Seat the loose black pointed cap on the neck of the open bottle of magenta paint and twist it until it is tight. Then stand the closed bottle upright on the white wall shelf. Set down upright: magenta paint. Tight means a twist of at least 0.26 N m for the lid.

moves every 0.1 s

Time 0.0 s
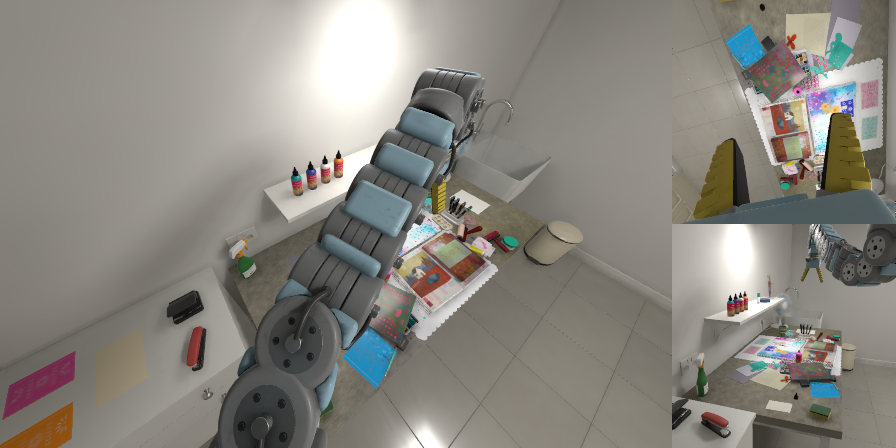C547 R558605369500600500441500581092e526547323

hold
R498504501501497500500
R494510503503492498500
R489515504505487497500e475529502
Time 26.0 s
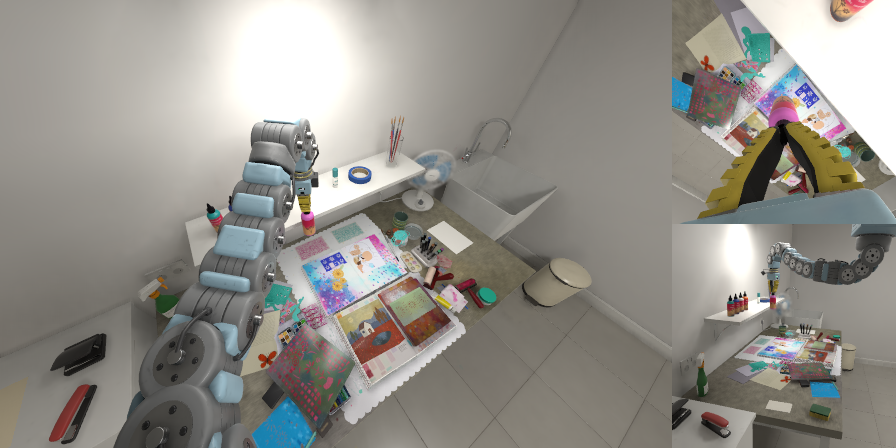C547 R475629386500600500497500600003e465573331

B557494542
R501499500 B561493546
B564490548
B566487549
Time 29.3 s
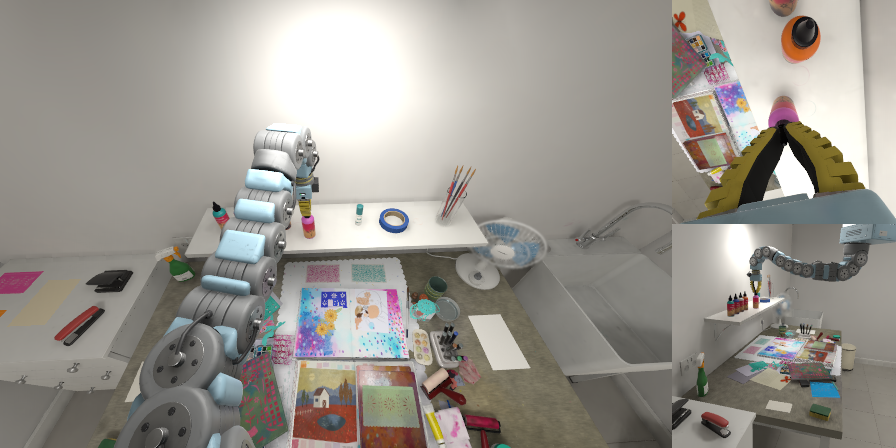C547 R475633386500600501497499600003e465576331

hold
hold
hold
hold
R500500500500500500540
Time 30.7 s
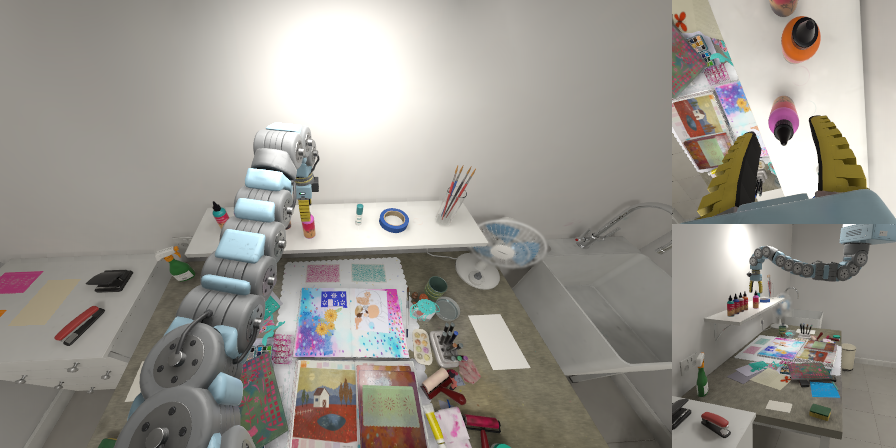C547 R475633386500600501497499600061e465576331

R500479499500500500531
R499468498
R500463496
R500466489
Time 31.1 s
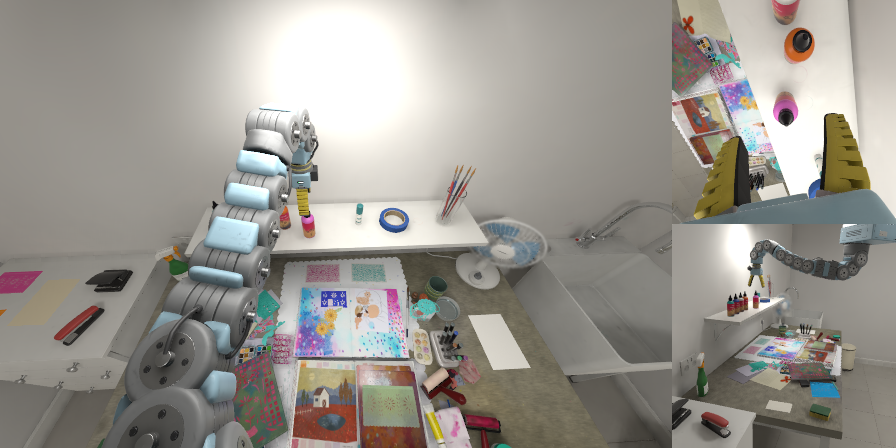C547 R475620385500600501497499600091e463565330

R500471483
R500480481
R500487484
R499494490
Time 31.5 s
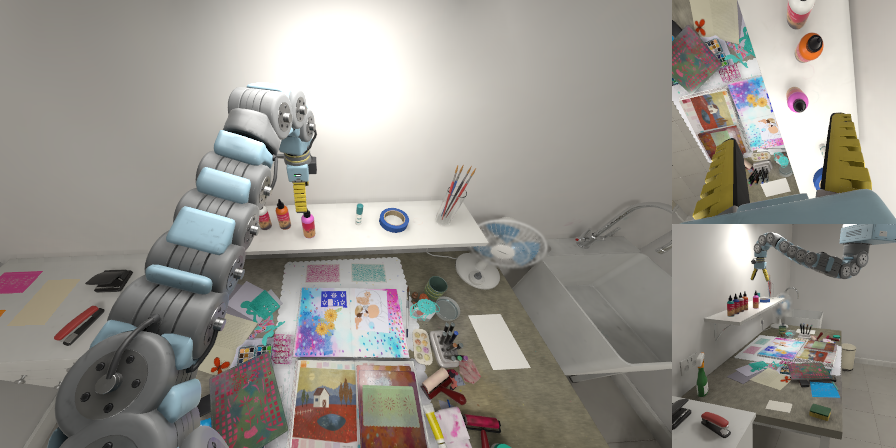C547 R475611378499600501497499600092e459555324

hold
hold
hold
hold
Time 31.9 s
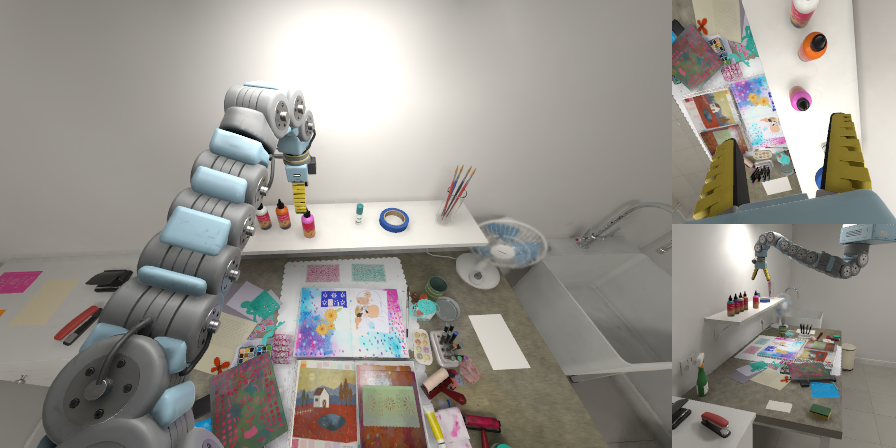C547 R475610377500600501497499600092e458555323

hold
hold
hold
hold
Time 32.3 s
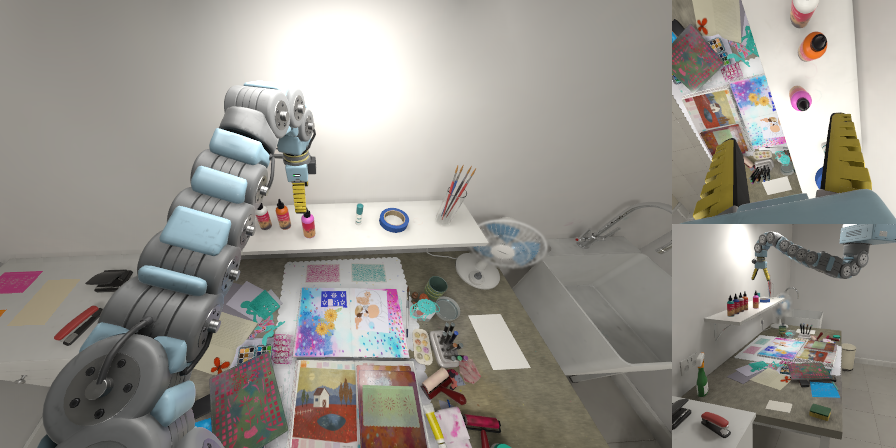C547 R475610377500600501497499600092e458554323

hold
hold
hold
hold
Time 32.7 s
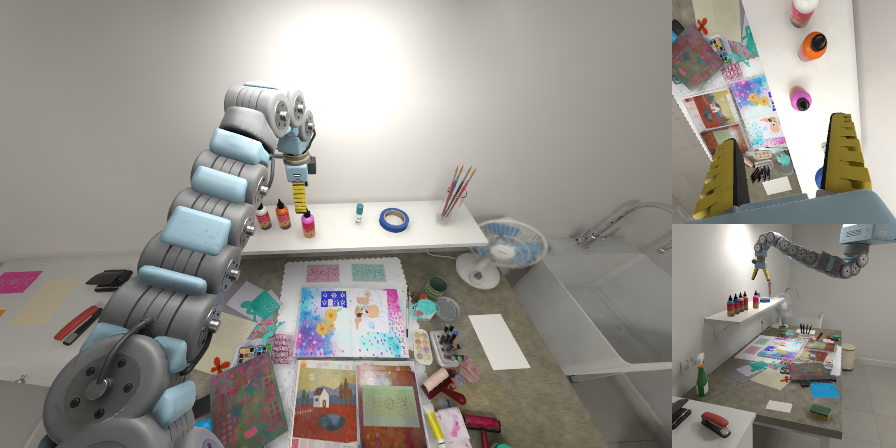C547 R475610377500600501497499600092e458554323

done
